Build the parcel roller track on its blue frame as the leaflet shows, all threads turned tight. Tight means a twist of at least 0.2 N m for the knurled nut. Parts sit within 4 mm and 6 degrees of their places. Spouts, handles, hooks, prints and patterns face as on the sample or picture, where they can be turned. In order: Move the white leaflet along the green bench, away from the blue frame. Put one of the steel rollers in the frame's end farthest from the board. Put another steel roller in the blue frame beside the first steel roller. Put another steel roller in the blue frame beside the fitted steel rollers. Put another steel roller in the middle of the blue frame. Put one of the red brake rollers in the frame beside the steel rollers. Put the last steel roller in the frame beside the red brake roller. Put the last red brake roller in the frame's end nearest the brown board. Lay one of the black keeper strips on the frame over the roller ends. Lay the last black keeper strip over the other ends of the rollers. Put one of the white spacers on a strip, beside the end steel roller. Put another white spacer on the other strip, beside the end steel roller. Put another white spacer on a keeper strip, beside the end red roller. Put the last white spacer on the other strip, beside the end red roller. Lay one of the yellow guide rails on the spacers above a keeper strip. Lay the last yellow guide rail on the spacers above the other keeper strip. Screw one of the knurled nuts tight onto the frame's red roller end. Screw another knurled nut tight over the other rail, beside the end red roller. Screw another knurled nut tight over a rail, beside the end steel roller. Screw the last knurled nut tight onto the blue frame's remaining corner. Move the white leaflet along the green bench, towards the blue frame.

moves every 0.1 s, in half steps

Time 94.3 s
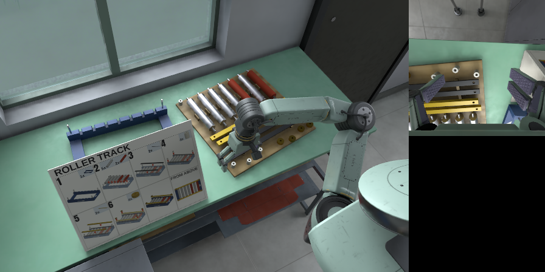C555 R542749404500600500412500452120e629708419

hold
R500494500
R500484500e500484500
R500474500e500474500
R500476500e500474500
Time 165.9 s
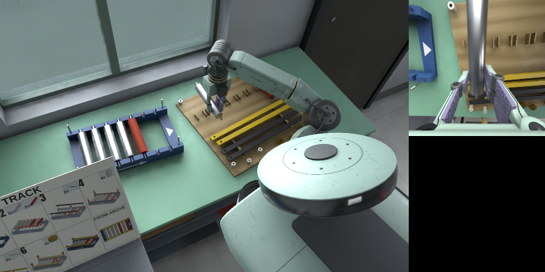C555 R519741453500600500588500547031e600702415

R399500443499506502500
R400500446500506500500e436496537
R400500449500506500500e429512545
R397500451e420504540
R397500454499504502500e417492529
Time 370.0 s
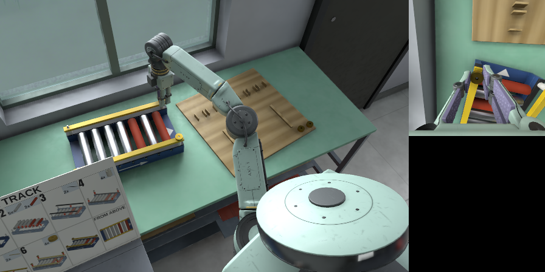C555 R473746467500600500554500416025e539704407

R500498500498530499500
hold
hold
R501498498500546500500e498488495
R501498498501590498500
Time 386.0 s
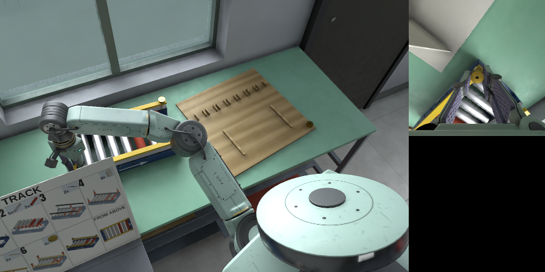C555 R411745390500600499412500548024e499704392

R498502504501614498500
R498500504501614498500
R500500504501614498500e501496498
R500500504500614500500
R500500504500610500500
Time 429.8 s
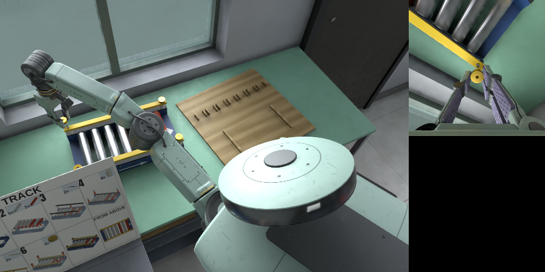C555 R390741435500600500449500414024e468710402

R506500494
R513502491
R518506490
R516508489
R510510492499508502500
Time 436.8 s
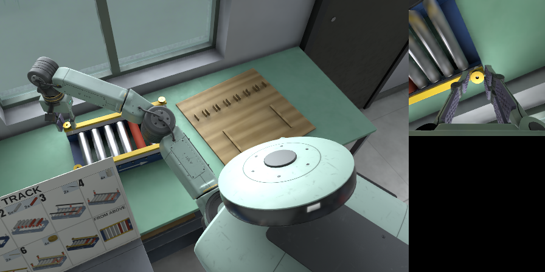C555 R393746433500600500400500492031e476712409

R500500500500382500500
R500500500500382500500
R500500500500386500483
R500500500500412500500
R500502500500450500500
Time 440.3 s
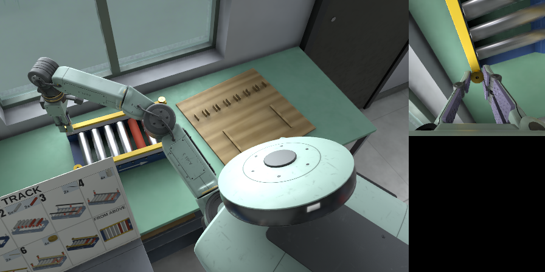C555 R393746433499600500507500400024e477705407

hold
hold
R503500499500484500510
R503500499500464500507
R500500500500430500500
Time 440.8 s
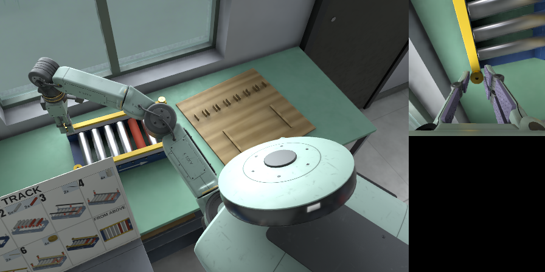C555 R393746433499600500523500403031e478705408

R500500500501400498500
R500500500501384498500
R500498500500384500500
R500500500500384500500
R500500500500382500500
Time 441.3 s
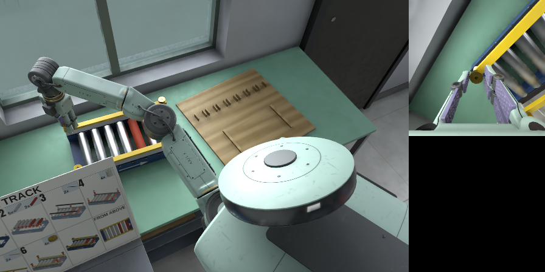C555 R393746433500600500590500457031e477707408

R500500500500380500500
R500500500500382500500
R498500499500382500500
R500500500500382500500
R500500500500384500500
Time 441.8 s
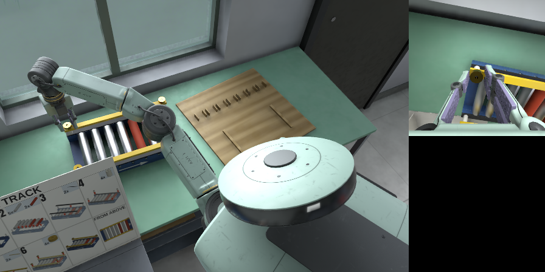C555 R393746433500600500576500565031e477709409

R500500500500382500500
R500500500500380500500
R500500500500382500500
R500500500500382500500
R500502500500382500500
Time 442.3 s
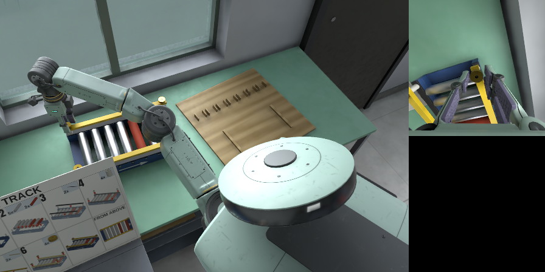C555 R393746433500600500491500600031e476710409

R500502500500384500500
R500500500500384500500
R500500500500382500500
R500500500500380500500
R500500500500380500500
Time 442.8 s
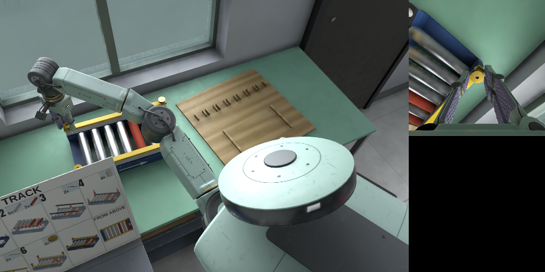C555 R393746433500600500406500534031e476711409

R500498500500380500500
R500500500500380500500
R500500500500380500500
R500500500500382500500
R500500500500388500483
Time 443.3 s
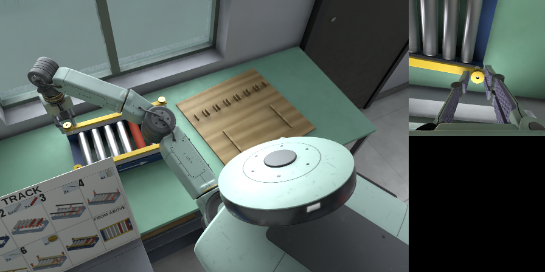C555 R393746433500600500423500436031e476712410

R500502500500412500500
R500502500500450500500
R500502500500518500500
R500502500500576500500
R500502500500608500500
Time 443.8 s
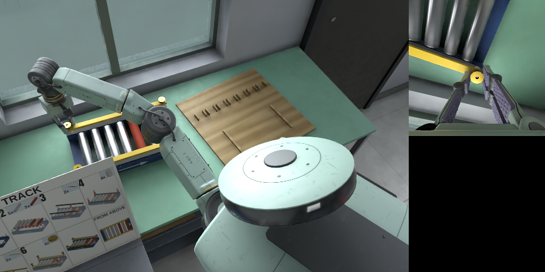C555 R393746433500600500428500431024e476712410

R502502501498616499500
R502502501498616499500
R500502500500618500500
R500502500500618500500
R500502500500614500500
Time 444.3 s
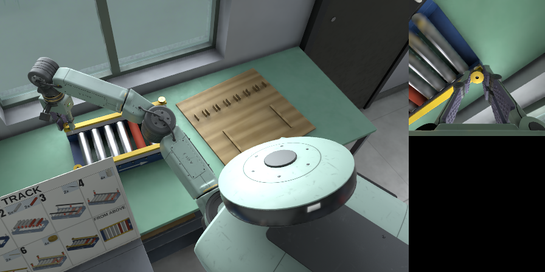C555 R393746433500600500403500525024e476712410

R502502501500616500500
R502502501501618498500
R502502501501616498500
R502500501500618500500
R502500501500616500500
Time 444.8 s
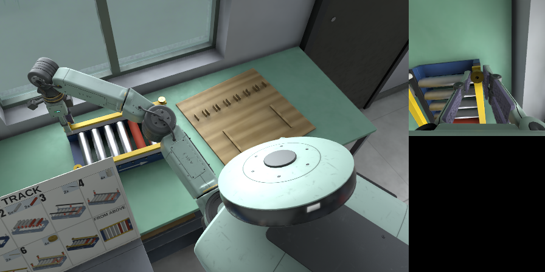C555 R393746433500600500471500596024e476710409

R502500501500616500500
R502500501498616499500
R502500501498616499500
R502500501500616500500
R502500501500614500500
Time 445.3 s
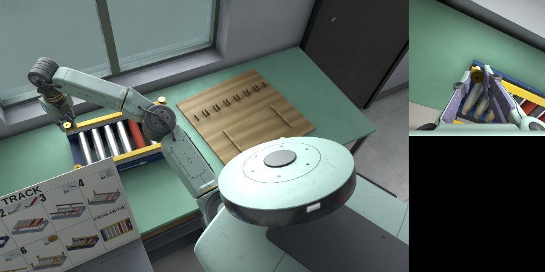C555 R393746433500600500574500568024e477709409

R502500501500616500500
R502500501498614499500
R502500501498614499500
R502500501498618499500
R502500501501616498500
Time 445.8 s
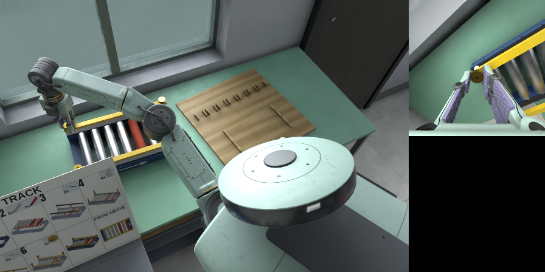C555 R392746433500600500596500473024e477708408

R502500501501618498500
R503500499498616499500
R503500499498616499500
R503500499498614499500
R503500499498608499500
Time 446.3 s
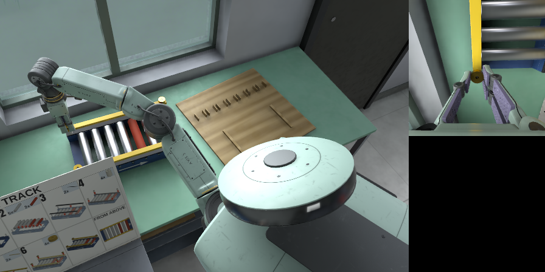C555 R392746433500600500537500407024e477706408

R503500499498570499500
hold
hold
hold
R503500499500484500510
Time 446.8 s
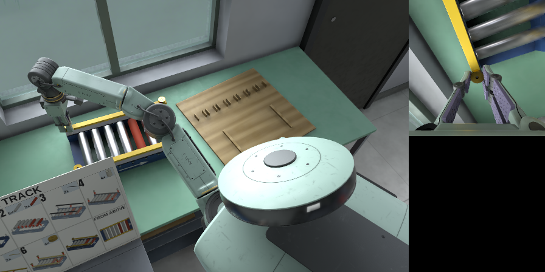C555 R393746433500600500507500400024e477705408

R503500499500464500507
R502498501500430500500
R500500500498400499500
R498500499500386500500
R498500499500380500500
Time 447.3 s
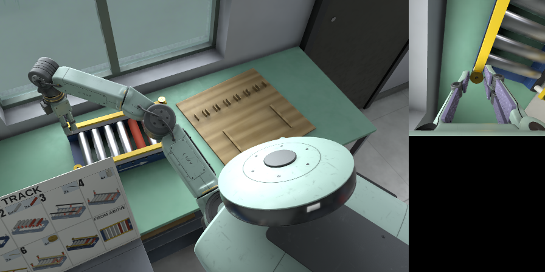C555 R393746433500600500573500431031e477707408

R500500500500382500500
R500500500500380500500
R500500500502380501500
R500500500502380501500
R500500500500382500500
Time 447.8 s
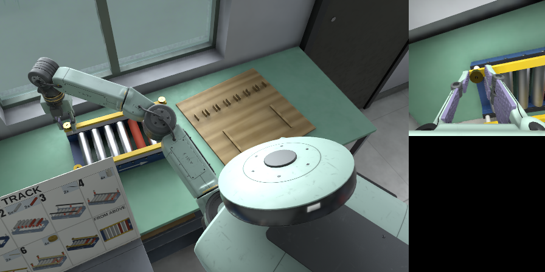C555 R393746433500600500596500529031e477708409

R500500500500382500500
R500500500500380500500
R500500500500380500500
R500500500500380500500
R500500500500380500500
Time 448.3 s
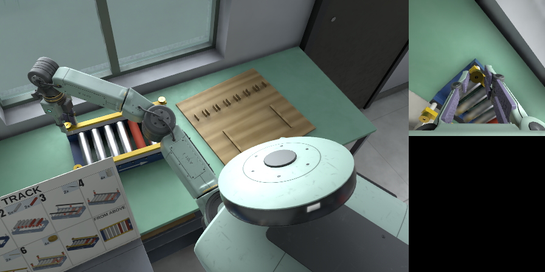C555 R393746433500600500533500594031e476710409

R500500500500382500500
R500500500500380500500
R500500500500382500500
R501502498500382500500
R500502500500382500500
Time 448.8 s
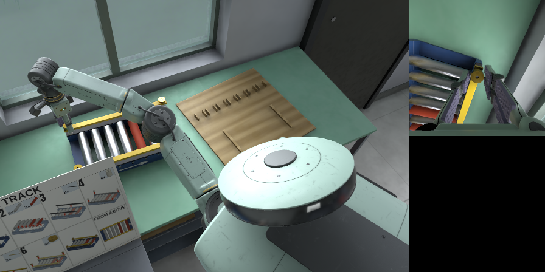C555 R393746433500600500428500569031e476711409

R500500500500382500500
R500498500500380500500
R500500500500380500500
R500500500500382500500
R500500500500384500500
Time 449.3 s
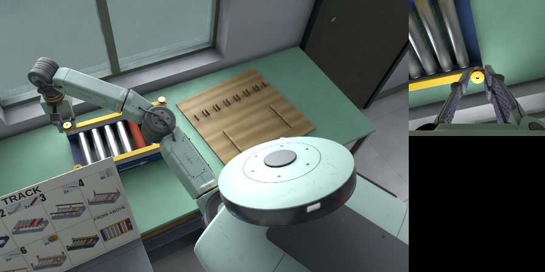C555 R393746433500600500404500472031e476712410

R500500500500382500500
R500500500500386500483
R500502500500412500500
R500502500500450500500
R502500501500518500500
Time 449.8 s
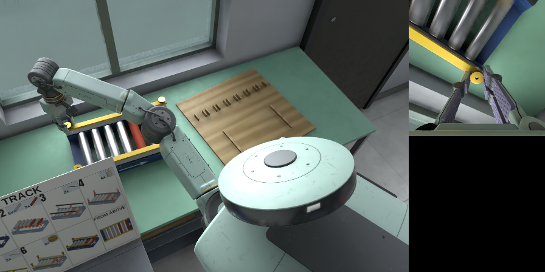C555 R393746433500600500446500416024e476713410

R499500502500578500500
R499500502500612500500
R501500503500616500500
R501500503500618500500
R501500503500618500500
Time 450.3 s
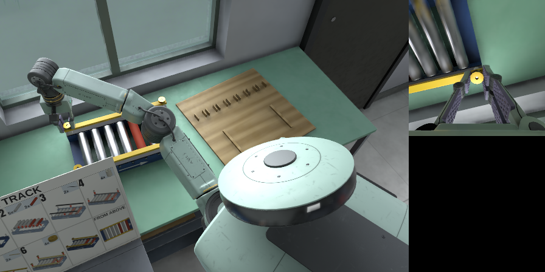C555 R393746432500600500400500495024e476712410

R502500501500616500500
R502500501500616500500
R503500502500616500500
R503500502500616500500
R503500502500616500500
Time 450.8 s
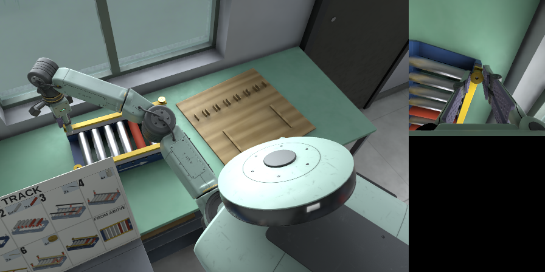C555 R392746433500600500443500582024e476711409

R503500502500618500500
R503500502498618499500
R504500500498618499500
R504500500498616499500
R504500500498616499500
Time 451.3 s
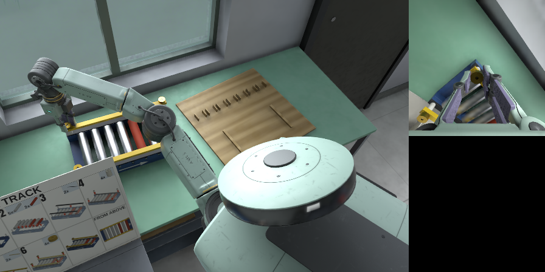C555 R392746433499600500540500592024e477710409

R504500500498618499500
R503500499498618499500
R503500499498618499500
R503500499498616499500
R503500499498618499500
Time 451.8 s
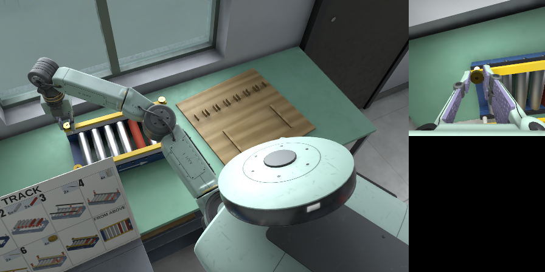C555 R393746433500600500599500514024e477708409

R503500499498620499500
R501500498498616499500
R501500498498616499500
R501498498500614500500
R501498498500614500500
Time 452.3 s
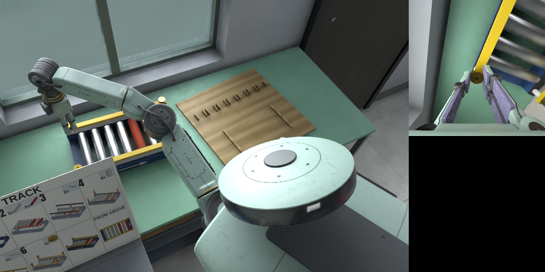C555 R393746433500600500570500429024e477707408

R500498500500616500500
R500498500500610500500
R500498500500572500500
hold
hold
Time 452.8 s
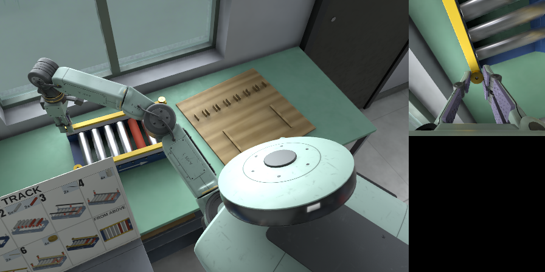C555 R393746433500600500507500400024e477705408

hold
R500498500500486500510
R500498500500464500507
R500498500500432500500
R500502500500406500500
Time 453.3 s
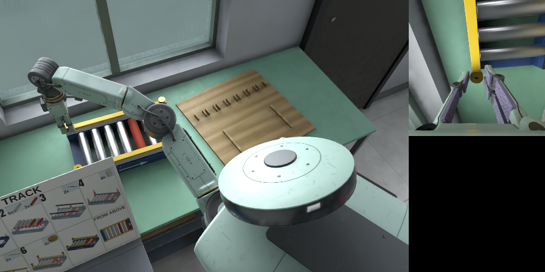C555 R393746433500600500539500408031e477706408

R500502500500392500500
R500502500500386500500
R500500500500384500500
R500500500500386500500
R500500500500386500500
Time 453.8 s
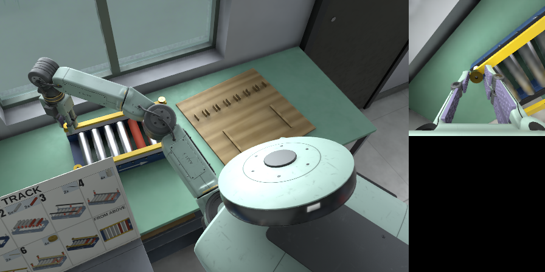C555 R393746433500600500598500482031e477708409

R500500500500386500500
R500500500500386500500
R500500500500388500500
R500500500500386500500
R500500500500388500500
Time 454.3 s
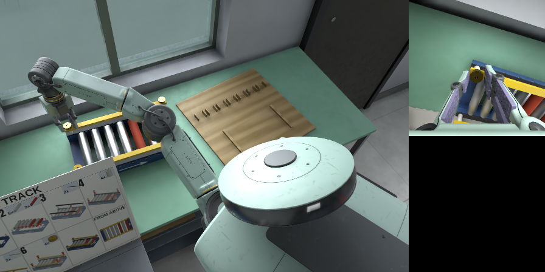C555 R393746433500600500568500573031e477709409

R500500500502386501500
R500500500500386500500
R500500500500386500500
R500502500500390500500
R500500500500390500500
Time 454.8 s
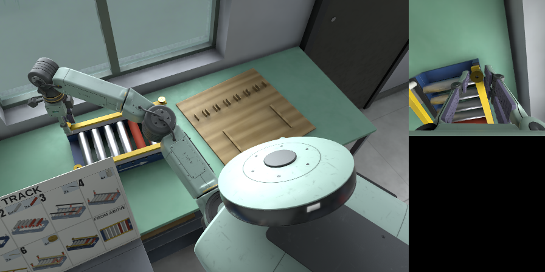C555 R393746433500600500485500599031e476711409

R500500500500388500500
R500500500500388500500
R500500500500386500500
R500500500500386500500
R500500500500388500500
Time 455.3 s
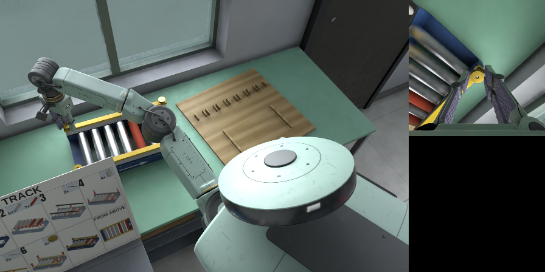C555 R393746433500600500409500541031e476712410

R500500500500388500500
R500500500500388500500
R500500500500388500500
R500500500500394500483
R500500500500416500500
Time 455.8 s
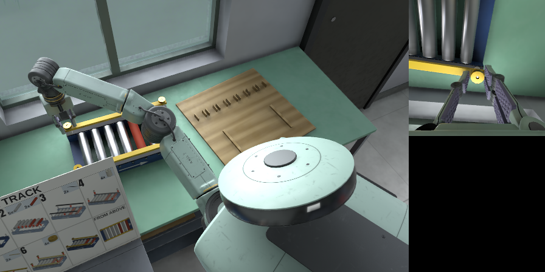C555 R393746433500600500419500441030e476712410

R500500500500452500500
R500500500500514500500
R500500500500574500500
R500500500500604500500
R500500500500612500500
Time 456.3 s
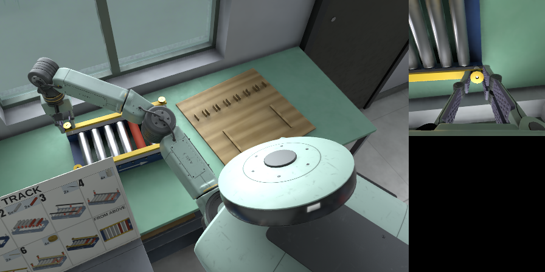C555 R393746433500600500403500476024e476712410

R500500500500608500500
R502500501500610500500
R502500501500610500500
R502500501500610500500
R502500501500612500500
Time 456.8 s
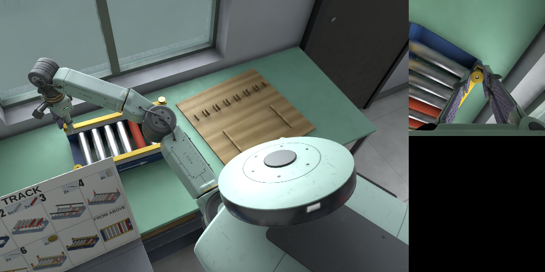C555 R393746433500600500425500566024e476711410

R502500501498608499500
R502500501498610499500
R502500501500610500500
R502500501501610498500
R502498501501610498500
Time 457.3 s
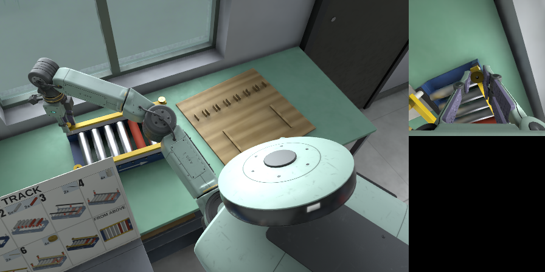C555 R393746433500600500512500599024e477710410

R502498501498610499500
R502498501500610500500
R502498501500610500500
R502498501500610500500
R502498501501612498500
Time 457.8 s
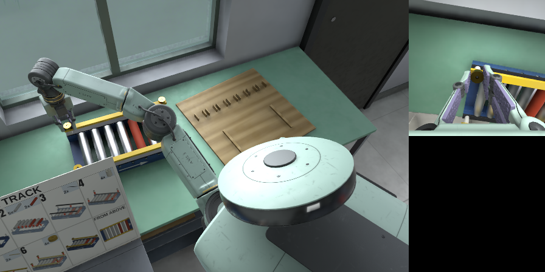C555 R392746433500600500588500547025e477709409

R503498502499614497500
R503498499498610499500
R503498499500610500500
R501498498500610500500
R501498498500608500500
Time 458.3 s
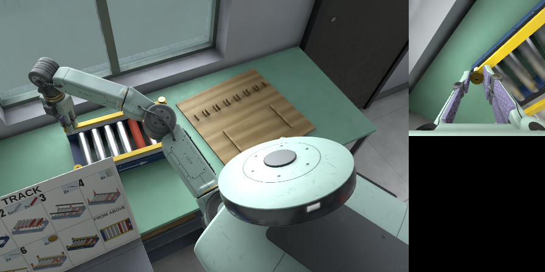C555 R393746433500600500589500454025e477708409

R500498496500572500500
R503498499
R503498499498506499500
hold
hold
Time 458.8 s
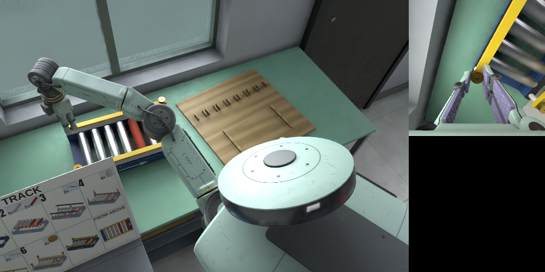C555 R393746433500600500577500436024e477707408

R503498499500544500500
R503498499500590500500
R501498498500614500500
R498498499500612500500
R498498499498572499500
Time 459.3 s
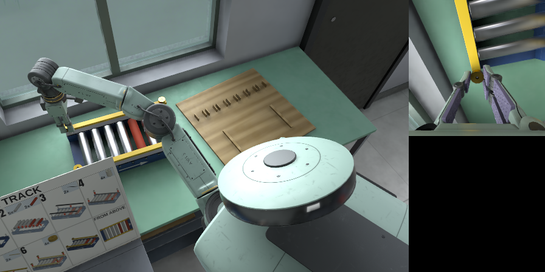C555 R393746433500600500512500401025e477706408

R503498499500530500500
hold
hold
R500498500500484500510
R501498498500464500507
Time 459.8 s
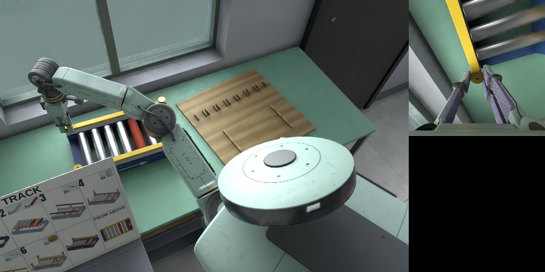C555 R393746433500600500513500401027e477706408

R501498498500430500500
R500500500500402500500
R499502502500386500500
R500502500500384500500
R500500500500382500500
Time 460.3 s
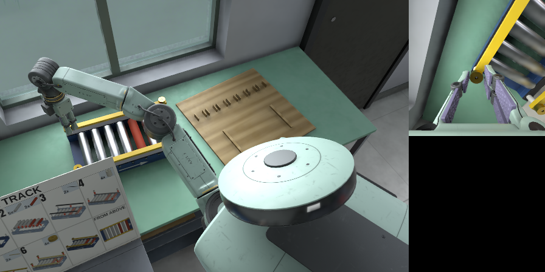C555 R393746433500600500585500448031e477707408

R500500500500388500483
R500500500500412500500
R500500500500448500500
R501500498500510500500
R501500498500566500500
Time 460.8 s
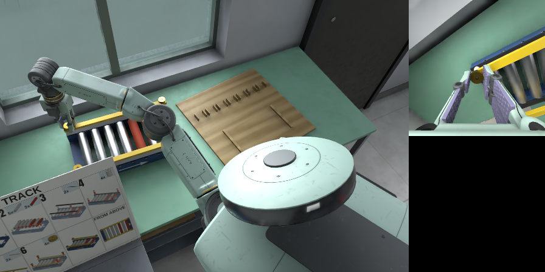C555 R393746433500600500599500485024e477708409

R501498498500596500500
R501498498500596500500
R503498499500562500500
R503498499
hold
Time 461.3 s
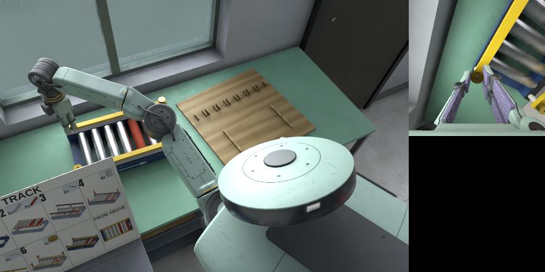C555 R393746433499600500578501437024e477707408

hold
R503498499498548499500
R503498499498594499500
R501498498500616500500
R498498499500610500500
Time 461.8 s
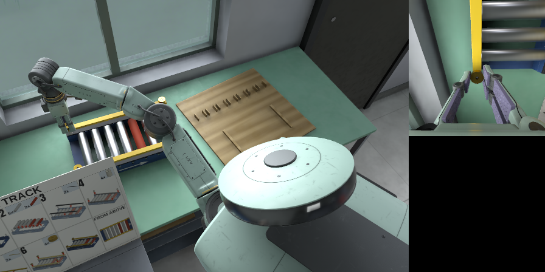C555 R393746433500600500528500404025e477706408

R501498498500572500500
hold
R501498498500506500500
hold
hold
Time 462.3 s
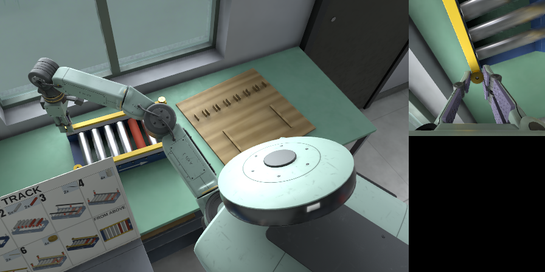C555 R393746433500600500506500400024e478706408

R500498500500510500500
R500498500500518500500
R499498497500522500500e497490493
R498500496500522500500e498464477
R499500497498524499500e494446461
